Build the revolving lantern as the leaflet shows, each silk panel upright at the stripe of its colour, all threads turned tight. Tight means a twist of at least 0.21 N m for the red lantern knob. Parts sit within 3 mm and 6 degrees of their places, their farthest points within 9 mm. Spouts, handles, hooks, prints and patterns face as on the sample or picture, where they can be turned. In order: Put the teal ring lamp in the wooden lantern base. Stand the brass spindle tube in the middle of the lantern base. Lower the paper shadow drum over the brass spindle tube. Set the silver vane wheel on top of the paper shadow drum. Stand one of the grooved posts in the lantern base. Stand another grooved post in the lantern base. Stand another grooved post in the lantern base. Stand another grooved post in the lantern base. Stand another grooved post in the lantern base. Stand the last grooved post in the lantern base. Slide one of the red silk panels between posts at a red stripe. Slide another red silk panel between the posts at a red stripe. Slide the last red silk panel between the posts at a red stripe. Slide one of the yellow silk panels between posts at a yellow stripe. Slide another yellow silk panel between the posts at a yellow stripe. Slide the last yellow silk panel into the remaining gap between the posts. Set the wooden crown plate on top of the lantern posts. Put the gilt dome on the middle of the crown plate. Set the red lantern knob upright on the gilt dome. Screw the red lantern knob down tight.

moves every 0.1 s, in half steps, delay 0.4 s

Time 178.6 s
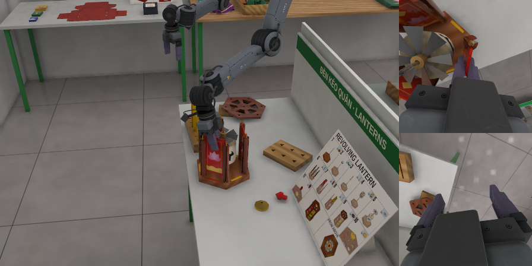C532 R460697755500600500442500582094e519643810 L507721583524597489455500411008e558640646

hold
hold
hold
hold
hold
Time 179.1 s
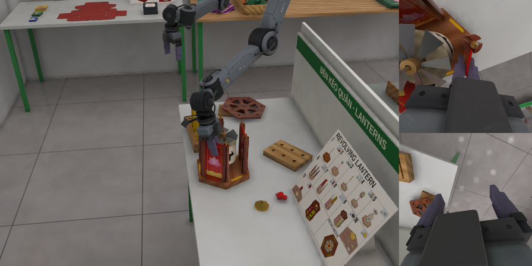C532 R460697755500600500442500582094e519643810 L507726583523597488455500411013e555639646

L500474500
L499446499
L500430497
L501426501501502499509
L498436510503512500500
